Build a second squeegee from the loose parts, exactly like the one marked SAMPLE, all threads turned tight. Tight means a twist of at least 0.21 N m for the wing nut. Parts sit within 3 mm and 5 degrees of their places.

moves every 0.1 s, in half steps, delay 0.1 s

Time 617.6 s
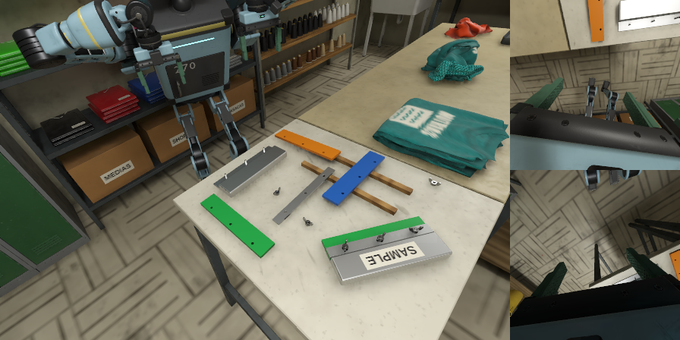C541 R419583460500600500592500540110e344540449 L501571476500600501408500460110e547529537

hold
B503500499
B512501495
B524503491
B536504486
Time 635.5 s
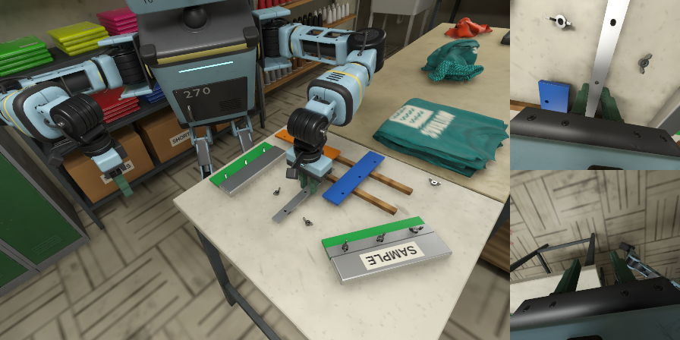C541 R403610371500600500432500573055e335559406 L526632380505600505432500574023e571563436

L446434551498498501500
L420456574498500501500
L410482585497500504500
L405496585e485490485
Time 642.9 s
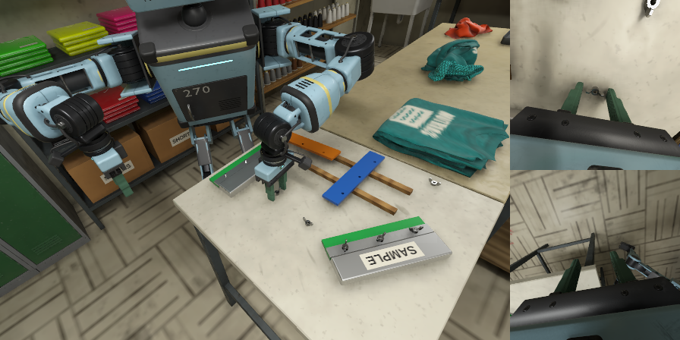C541 R403611371500600500432500573055e335558406 L503637382500600500433500426043e562562428

L500492500
hold
hold
L500500500500500500460
L500500500500500500460
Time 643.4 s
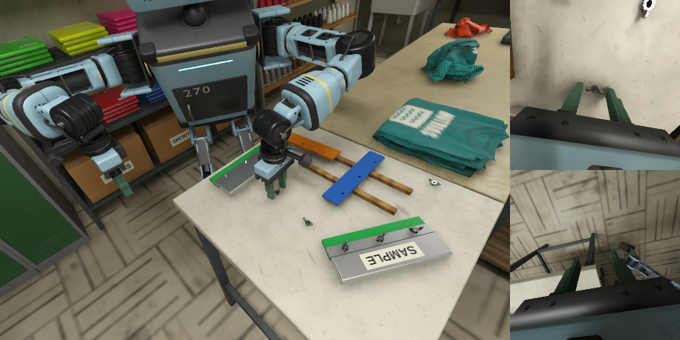C541 R403610371500600500432500573055e335558406 L503636382500600500433500426043e562562428

L500500500500500500460
L500500500500500500468
L500494500
L499470503500496500500
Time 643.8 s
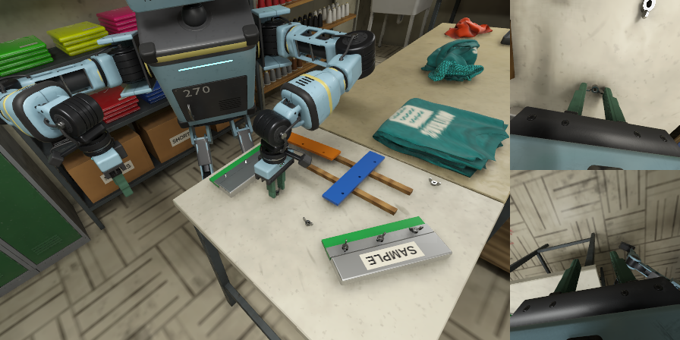C541 R403610371500600500432500573055e335558406 L503635382500600500433500426031e562561428

L494442510500488500500
L478434535500480500500
L460444564501472502500e504462507
L448466584500468500500e500468504
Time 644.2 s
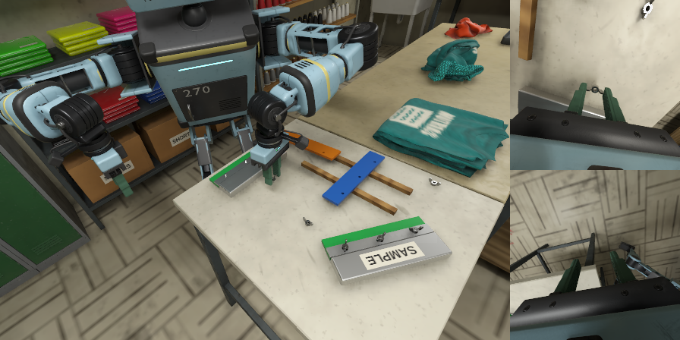C541 R403610371500600500432500573055e335558406 L499623389500600499444499417031e563555430

L443486594500466500500e491482496
L442498590501470502500e488492491
L449510581503472501500e481498486
L463522562503476501500e483504486
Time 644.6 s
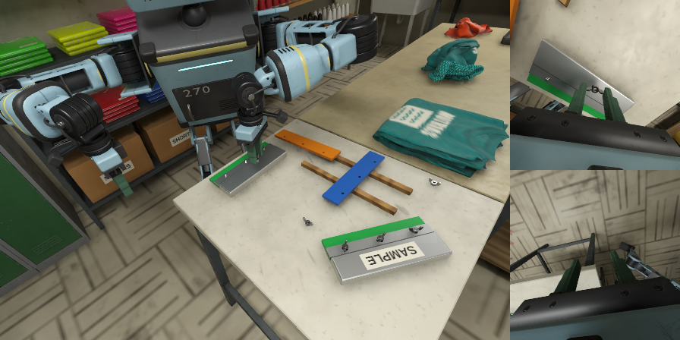C541 R403610371500600500432500573055e335558406 L489622406500600499462499407031e562552429

L478530538501482502500
L487522518501490502500
hold
hold
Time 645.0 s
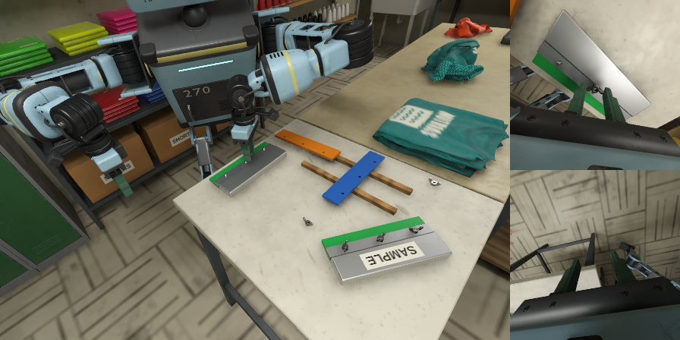C541 R403610371500600500432500573055e335558406 L484626413500600500473500404031e559554427

hold
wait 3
L489502504
L476502506
L478504506
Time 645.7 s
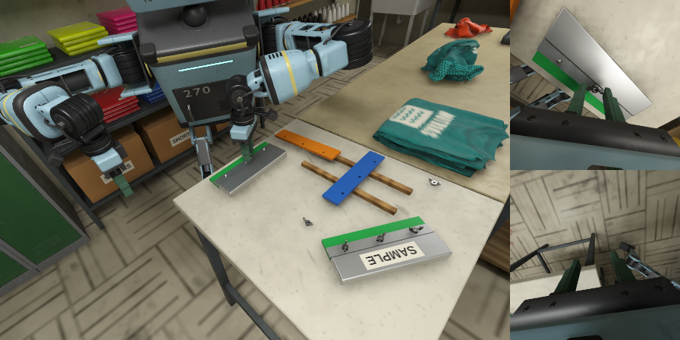C541 R403610371500600500432500573055e335558406 L482627414500600500473500404031e557554425

L488504502
L497506502
L498508501
L498510501
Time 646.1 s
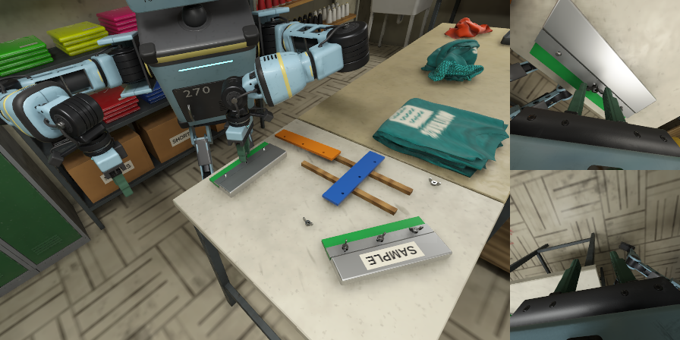C541 R403610371500600500432500573055e335558406 L481628414500600500473500404031e555555424

L500510500
L500512500
L500512500
hold
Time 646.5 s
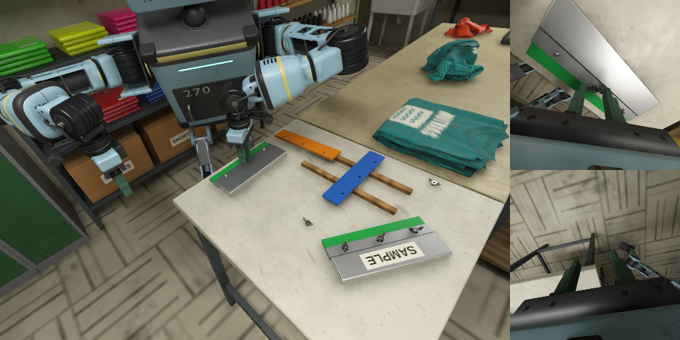C541 R403610371500600500432500573055e335558406 L480630415500600500473500404031e555556424

hold
L500504500500548500500
L502504499500596500500e500496500
L502504499499616498500
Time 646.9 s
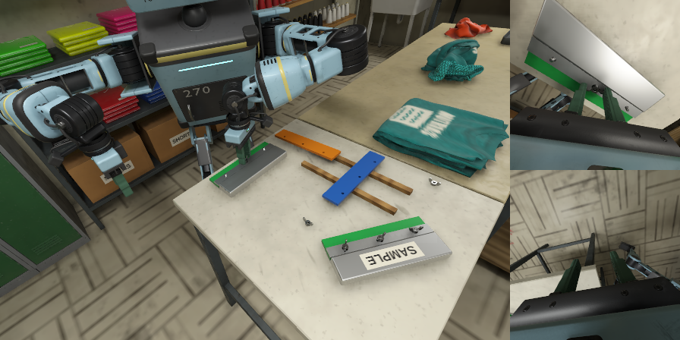C541 R403610371500600500432500573055e335558406 L480630415500600500451500413031e555556424

L502504499499618498500e497496499
L502504499499620498500
L502504499500620500500
L502504499500616500500e503498501
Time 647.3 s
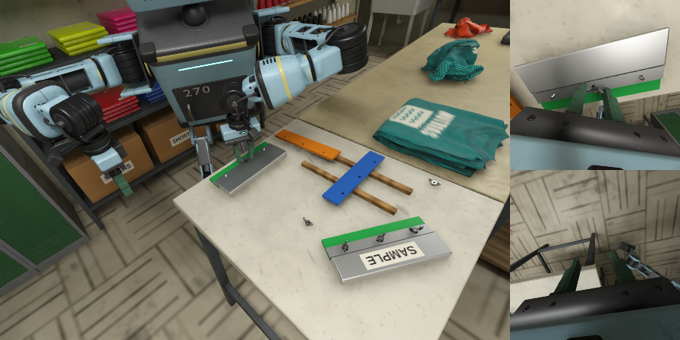C541 R403610371500600500432500573055e335558406 L480630415500600500402500482031e555555424

L502504499499618498500
L502504499499618498500e497496499
L502504499499616498500
L502504499499618498500
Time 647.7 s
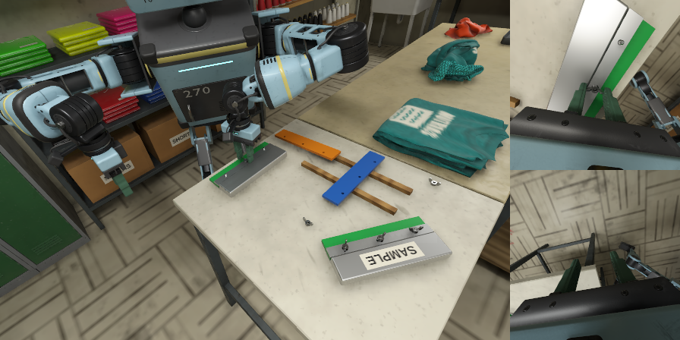C541 R403610371500600500432500573055e335558406 L481630415500600500430500571031e555555424

L502504499499616498500e497496499
L502504499499616498500
L502504499499618498500
L502504499499618498500e502500499
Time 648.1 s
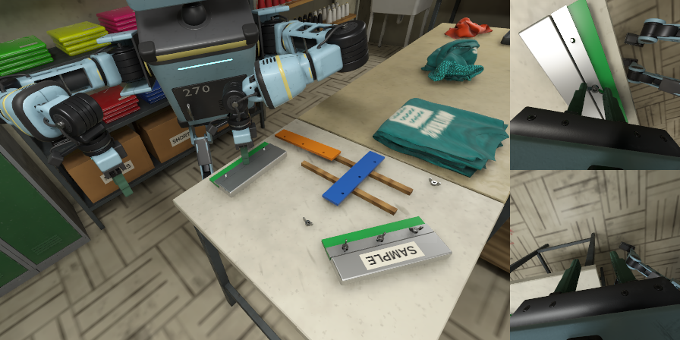C541 R403610371500600500432500573055e335558406 L481630414500600500510500600031e555554424

L502504499500616500500
L500504500499618498500e495498498
L500502500499618498500
L500502500500618500500
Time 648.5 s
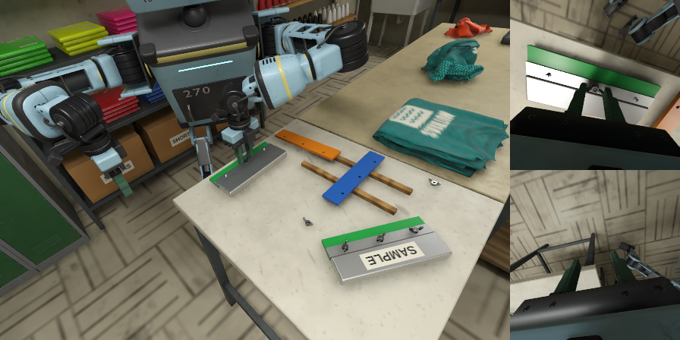C541 R403610371500600499432501573055e335557406 L481630414500600500582500557031e554554424

L500502500500612500500e500500500
L500502500500586500500
L500502500500556500500
L500502500500542500500
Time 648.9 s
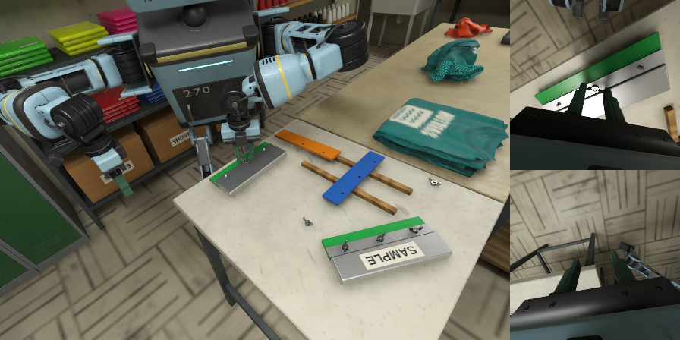C541 R403610371500600500432500573055e335558406 L481630414500600500600500500031e554554424

L500502500500538500500
L500502500500538500500
L500502500500544500500e500494500
L500502500500570500500
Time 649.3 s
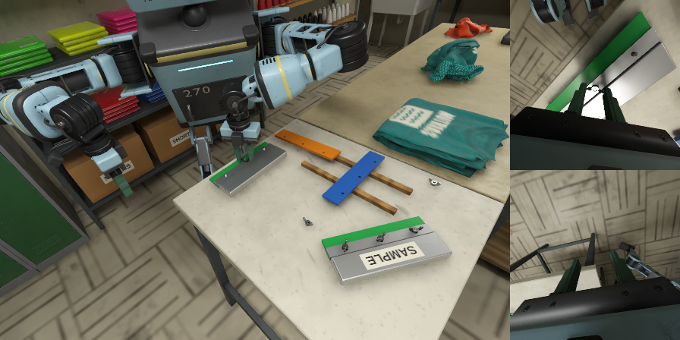C541 R403610371500600500432500573055e335558406 L480630414500600500594500466031e554554424

L500502500499600498500
L500502500499614498500e499496498
L500502500500608500516
L500502500500568500500
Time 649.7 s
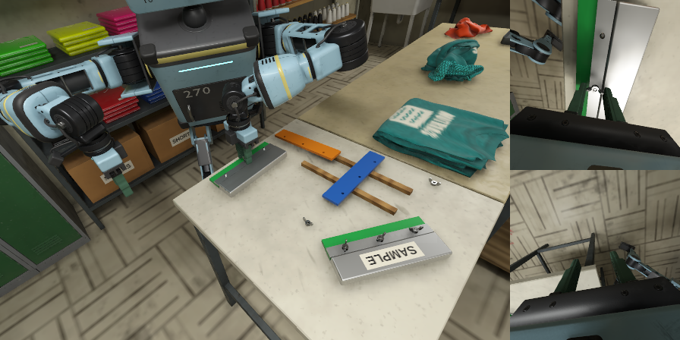C541 R403611371500600500432500573055e335559406 L480630414500600500552500415032e554553424

hold
hold
L500498500500492500500
L500496500500454500500
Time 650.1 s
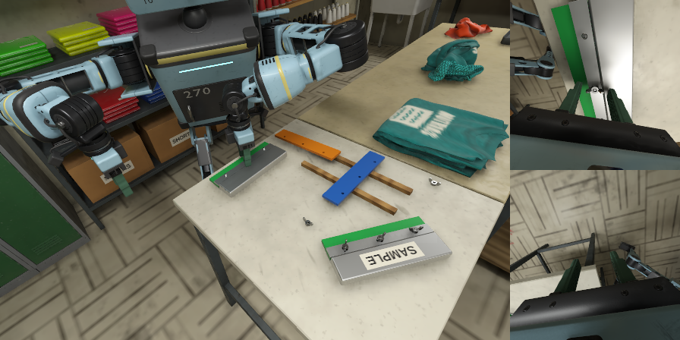C541 R403610371500600500432500573055e335559406 L480631414500600500534500406047e554554424

L502496499500412500500e501494502
L501498502500390500500
L500498500500388500500e503498501
L500500500500386500500
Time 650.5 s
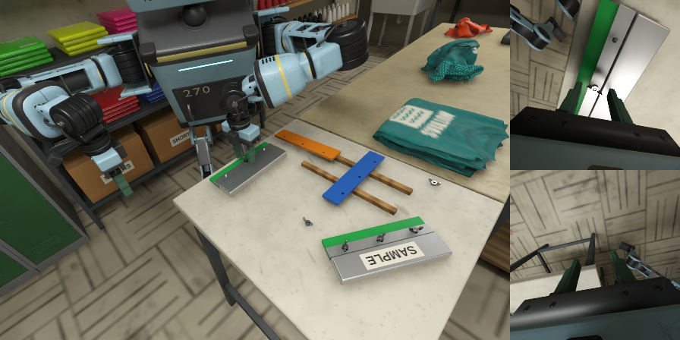C541 R403610371500600500432500573055e335558406 L481630415500600500584500445047e554553424

L499498498500388500500e497496499
L500500500500388500500
L500500500500388500500
L500502500501388502500e505500502
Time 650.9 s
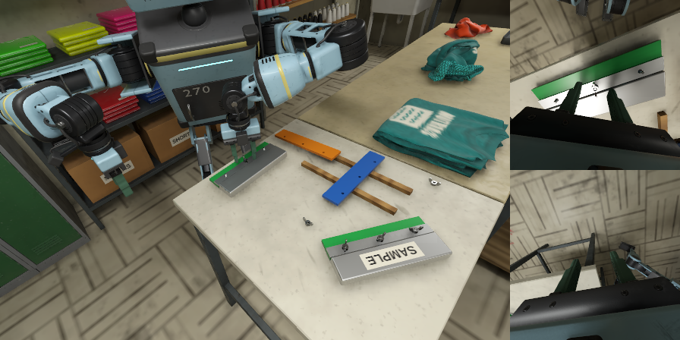C541 R403610371500600500432500573055e335558406 L481630414500600500597500525047e554553424

L500500500501388502500
L500500500500388500500
L500500500500388500500e500498500
L500500500500386500500
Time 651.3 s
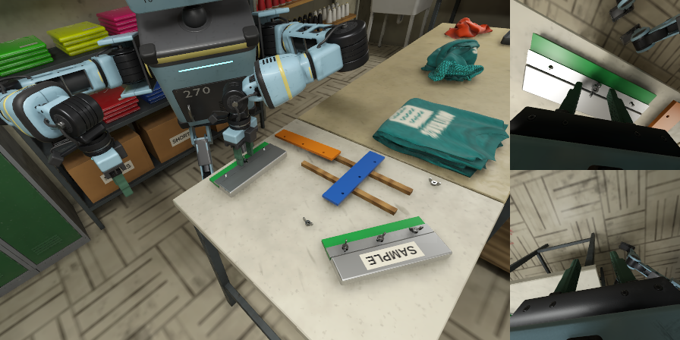C541 R403610371500600500432500573055e335558406 L481630414500600500536500593047e555554424

L500500500500388500500
L500500500501388502500e503500501
L500500500501388502500
L500500500500388500500
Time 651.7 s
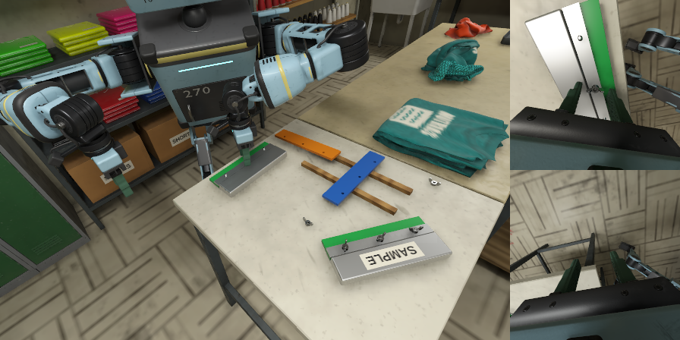C541 R403611371500600500432500573055e335559406 L481630414500600500455500590047e555554424

L500500500500386500500e497496499
L500500500501388502500
L500500500501396502460
L501502502501432502460
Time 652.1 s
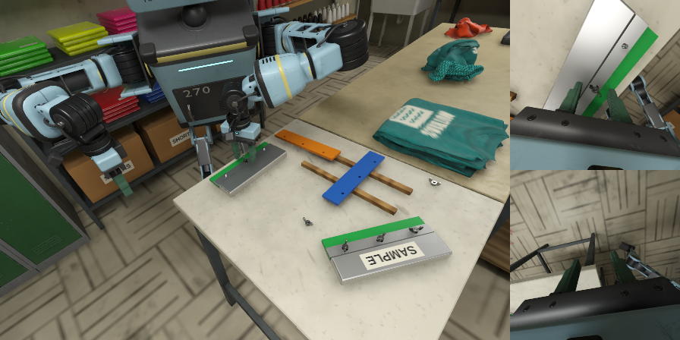C541 R403610371500600500432500573055e335558406 L481630414500600500407500537046e554554424

L500500500500474500461
hold
hold
hold
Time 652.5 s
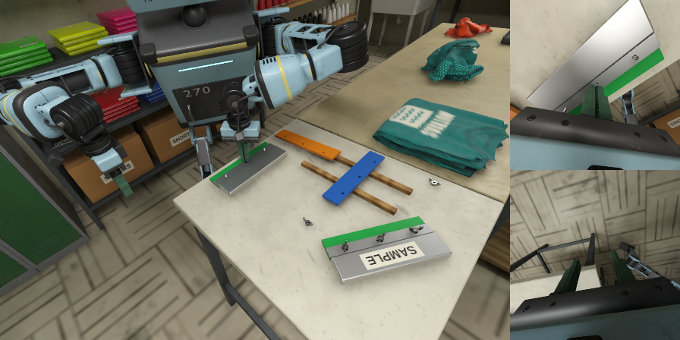C541 R403610371500600500432500573055e335558406 L481630414500600500402500517003e555555424

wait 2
L500500500500548500500e500494500
L500500500500594500500
L500500500499610498500
L500500500499612498500e497496499
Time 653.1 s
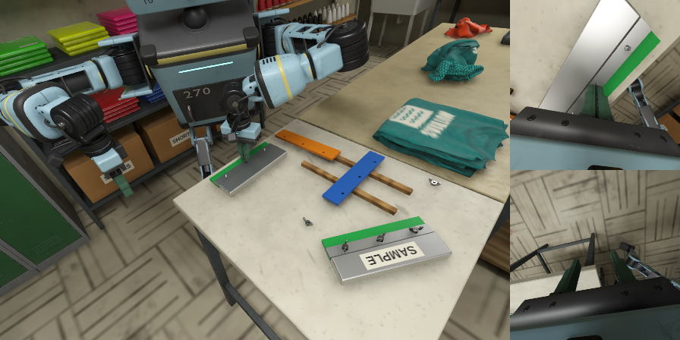C541 R403610371500600500432500573055e335559406 L481630414500600500418500558002e555554424

L500500500499614498500
L500500500500614500500
L500500500500612500500e500494500
L500500500499608498500
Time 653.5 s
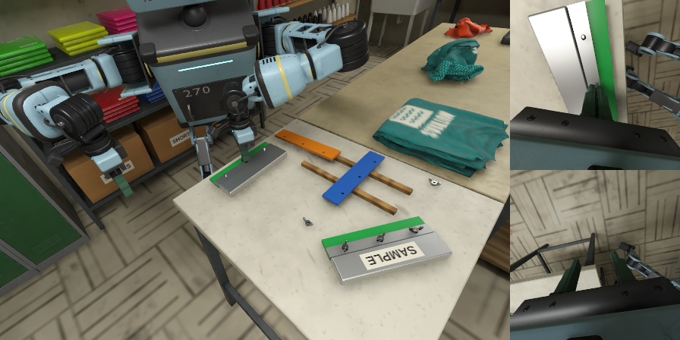C541 R403610371500600500432500573055e335559406 L481630414499600500489500599002e555554424

L500500500499582498500
L500500500500554500500
L500500500500540500500
L500500500499538498500
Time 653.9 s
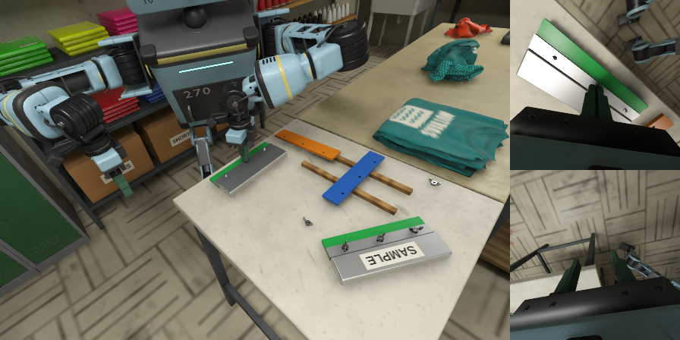C541 R403610371500600500432500573055e335559406 L481630414500600500539500592002e555554424

L500500500499538498500
L500500500500542500500e500492500
L500500500500568500500
L500500500499596498500
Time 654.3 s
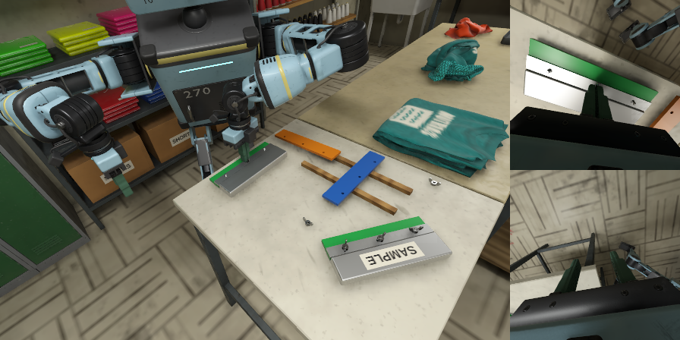C541 R403610371500600500432500573055e335559406 L481630414500600500564500577002e554554424

L500500500500608500500e503498501
L500498500498612501500
L500498500497612499500
L500498500499612498500e497496499
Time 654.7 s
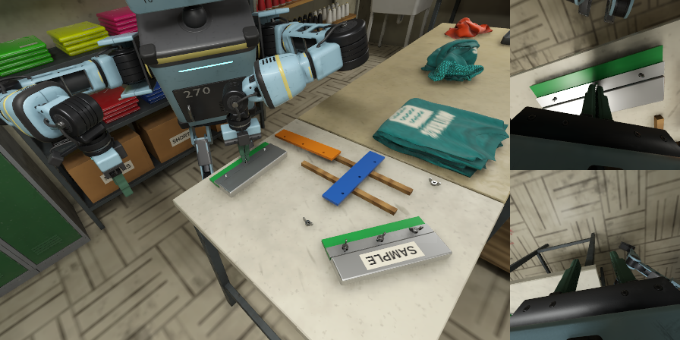C541 R403610371500600500432500573055e335559406 L481630414500600500600500500002e554554424

L500498500500614500500
L500498500498614501500e501496502
L500498500498614501500
L500498500500604500514
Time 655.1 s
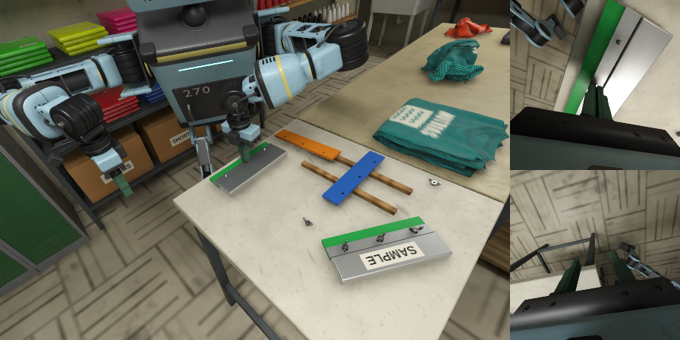C541 R403611371500600500432500573055e335558406 L481630415500600500567500426002e554553424

L500498500500566500500
L500500500500524500500
Le497490499
L500500500500492500531
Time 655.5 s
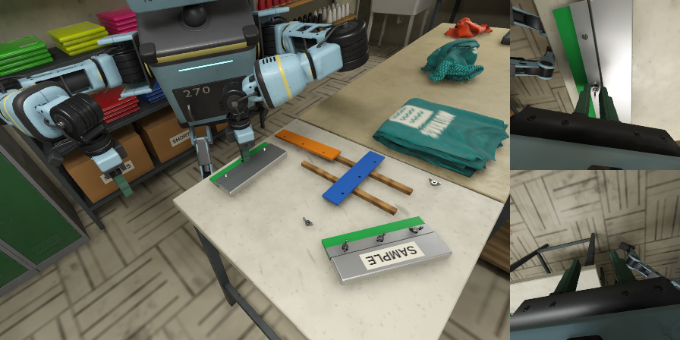C541 R403610371500600500432500573055e335558406 L481630415500600500533500405016e554553424

L500500500500450500500
L500500500500406500500
L500500500500384500500
L500500500500380500500e497498499
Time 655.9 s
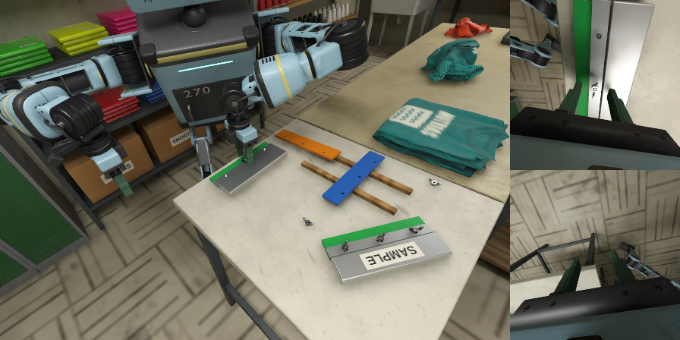C541 R403610371500600500432500573055e335559406 L481630414500600500572500430047e554554424

L500500500501382502500
L500500500501382502500
L500502500500382500500e502498499
L500500500500382500500
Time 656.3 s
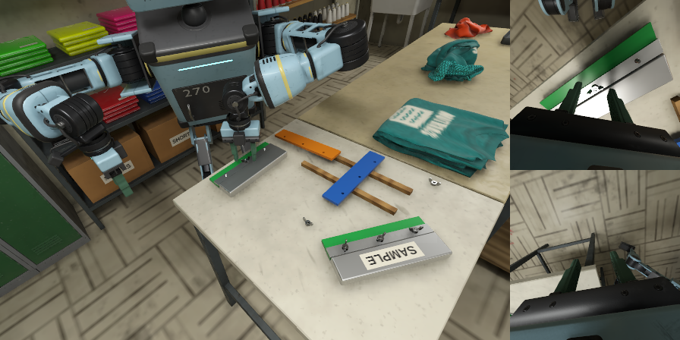C541 R403610371500600500432500573055e335559406 L481630415500600500599500511047e554553424

L500498500500382500500
L500498500500380500500e500498500
L500502500501380502500
L500502500501382502500e503498501
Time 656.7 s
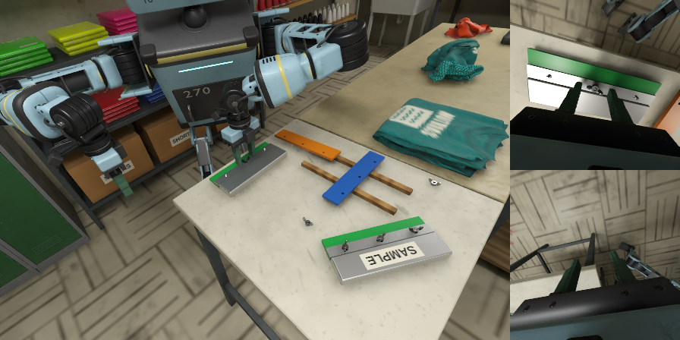C541 R403610371500600500432500573055e335558406 L481630415500600500563500578047e554553424

L500502500501380502500
L500498500500380500500
L500498500502380499500e499496498
L500500500503382501500
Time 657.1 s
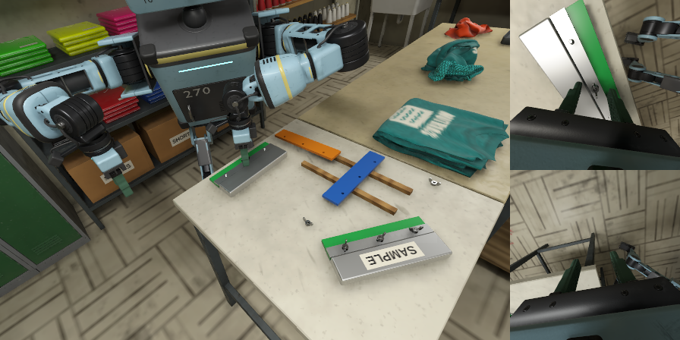C541 R403610371500600500432500573055e335559406 L481630414500600499480501598047e555554424

L500500500501380502500
L500500500500380500500e500500500
L500500500500380500500
L500500500500382500500
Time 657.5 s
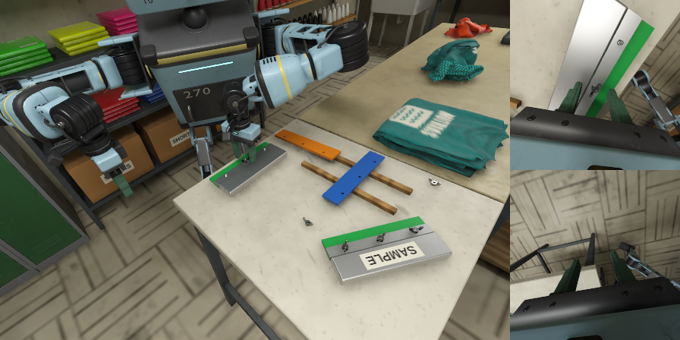C541 R403610371500600500432500573055e335559406 L481630414500600500411500546047e555554424

L500502500501382502500e503502501
L500500500501380502500
L500500500500382500500e497498499
L500500500500380500500
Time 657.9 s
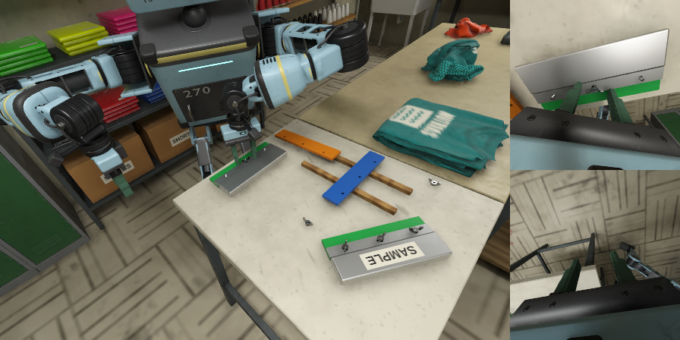C541 R403610371500600500432500573055e335558406 L481630414500600500413500451047e555554424

L500500500501382502500e498498501
Re500502500 L500502500501388502460
L500500500500430500460
L501500502500474500460
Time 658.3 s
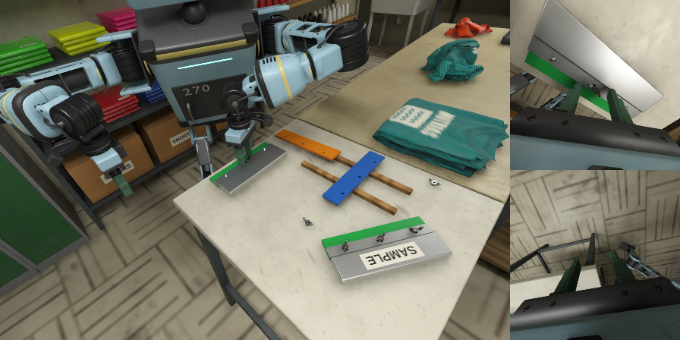C541 R403611371500600500432500573055e335558406 L481630414500600500477500403037e555555424

L500498500498496501471
L500500500
L500500500500502500500
hold
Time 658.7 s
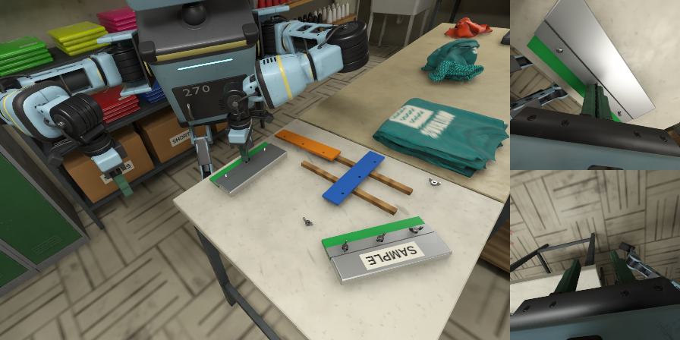C541 R403610371500600500432500573055e335558406 L481630414500600500482499402003e555555424

hold
L500500500500550500500
L500500500499598498500
L500500500499618498500e497496499
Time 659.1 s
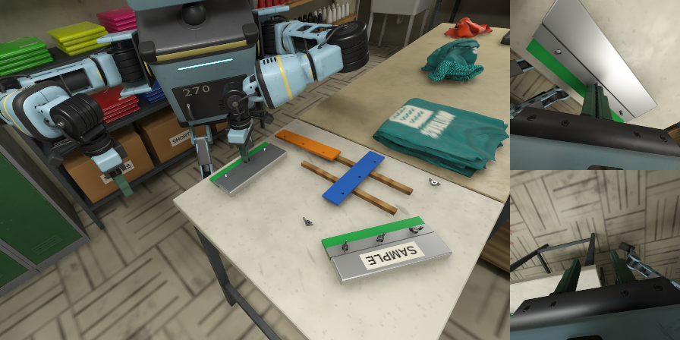C541 R403610371500600500432500573055e335558406 L481630414500600500458500409002e555555424

L500500500499618498500
L500500500499620498500
L500500500499620498500e499498498
Re500502500 L500500500499620498500
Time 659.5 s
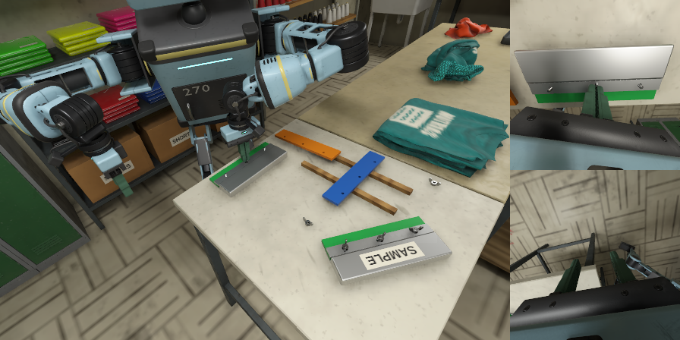C541 R403610371500600500432500573055e335558406 L481630414500600500407500464002e555555424

L500500500499620498500
L499500498498620501500
L500500500500618500500
L500500500499620498500e502500499
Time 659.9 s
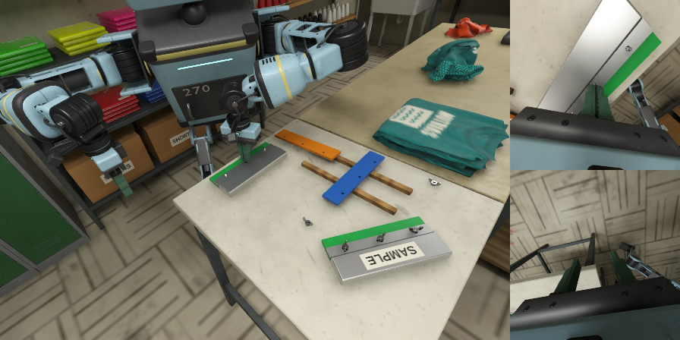C541 R403611371500600500432500573055e335558406 L481630414500600500419500559002e555554424

Re500500500 L500500500499618498500
L500500500499618498500
L500500500500618500500
L500500500500620500500e503498501
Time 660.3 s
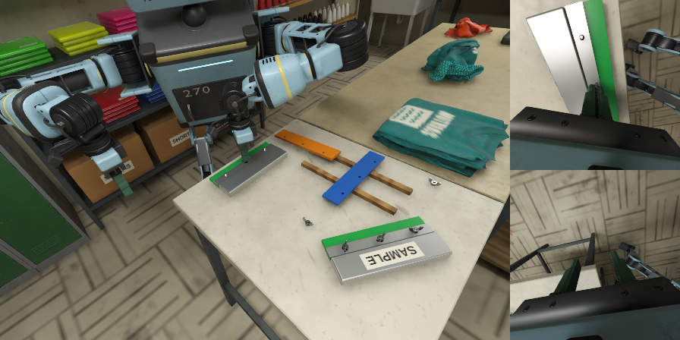C541 R403610371500600500432500573055e335558406 L481630414500600500483500599002e554554424

L500500500499620498500
L500500500497620499500e500498500
L500498500500620500500
L500498500499618498500e500498500
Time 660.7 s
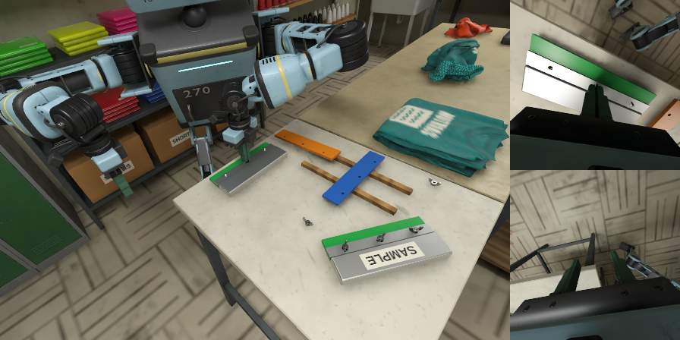C541 R403610371500600500432500573055e335559406 L481630414500600500566500575002e555554424

L500498500499620498500e497494499
L500498500498620501500
L500498500498620501500e501498502
L500498500500620500500
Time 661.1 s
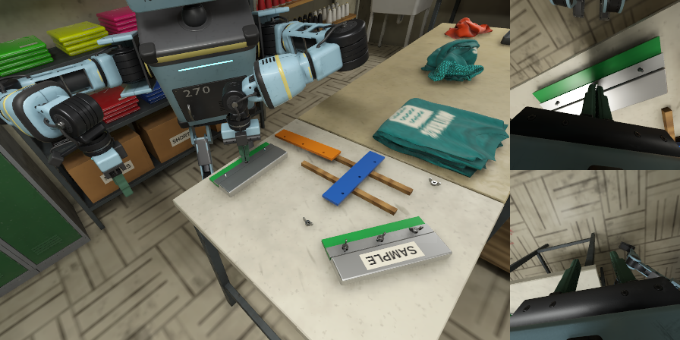C541 R403610371500600500432500573055e335558406 L481630414500600500599500486002e555554424

L500498500499620498500e495494498
L500498500497618499500
L500498500500610500514
L500498500500570500500
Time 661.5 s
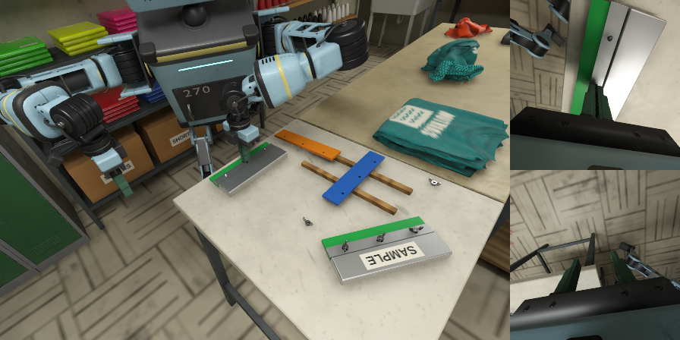C541 R403610371500600500432500573055e335558406 L481630414500600500560500420002e554553424

hold
L500500500500504500500
L500500500500492500531e500496500
L500500500500450500500e500496500
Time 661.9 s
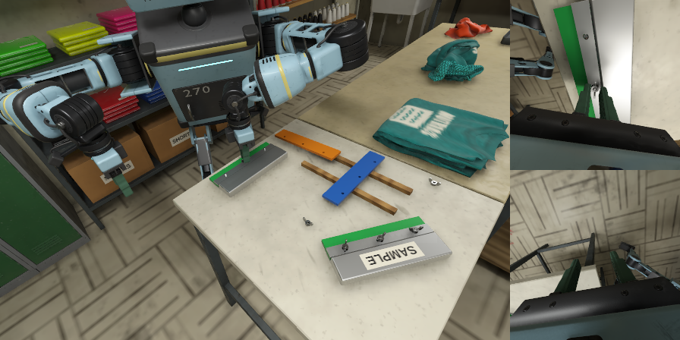C541 R403610371500600500432500573055e335558406 L481630414500600500533500406023e554553424

L498500501501406502500
L500500500501386502500e500496500
L500502500500382500500
L500500500500380500500
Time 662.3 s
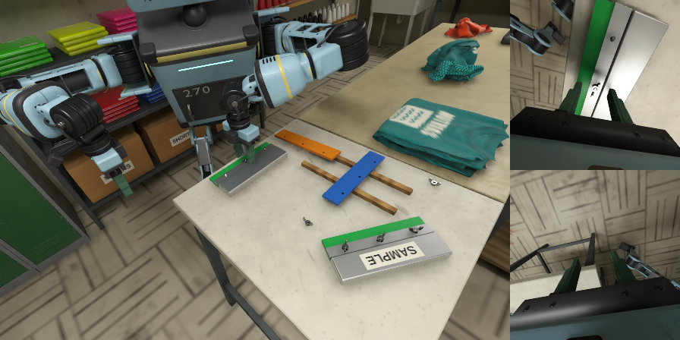C541 R403611371500600500432500573055e335559406 L481630414500600500585500448047e554553424

L500500500501382502500e500500500
L500500500501380502500
L500500500500380500500
L500500500500380500500e497500499
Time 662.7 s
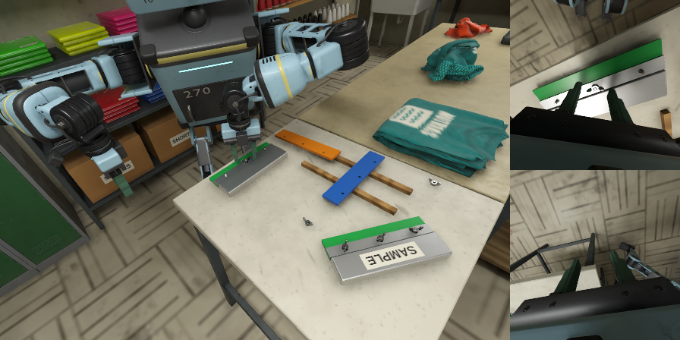C541 R403610371500600500432500573055e335559406 L481630414500600500595500533047e555554424

L500500500501380502500
L500500500501382502500e503500501
L500502500503382501500
L500500500502380499500e499496498
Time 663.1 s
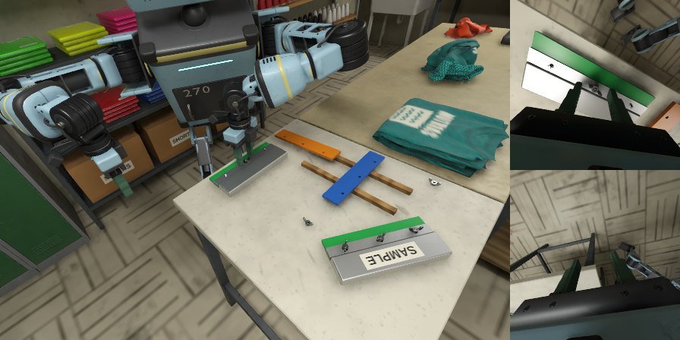C541 R403611371500600500432500573055e335559406 L481630414500600500535500594047e555554424

L500498500500380500500
L500500500500382500500
L500500500501382502500e500500500
L500500500501380502500
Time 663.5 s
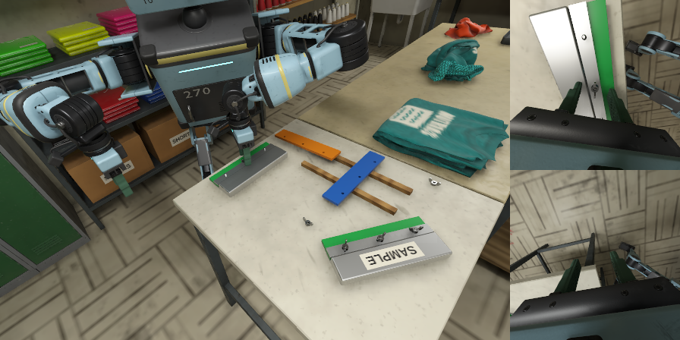C541 R403610371500600500432500573055e335559406 L481630414500600500459500591047e554554424

L500500500500382500500
L500500500500380500500e497502499
L500500500501382502500
L500500500501382502500e503502501
